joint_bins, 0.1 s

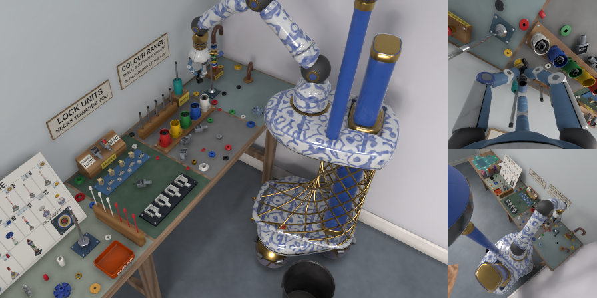R joints -1 38 -11 95 6 42 -90, 574 -77 183, 8 -6 -99, 20 98 -4, 11, tips 0 -14 145, 11 6 145, -12 7 145. Torso joints 585. Base. Camera -87 1408 1376, 24 -65 -72, -94 -34 0

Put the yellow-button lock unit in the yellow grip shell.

116 126 124 133 130 128 151 1 128 128 128 128 128 128 128 128 128 128 128 128 128
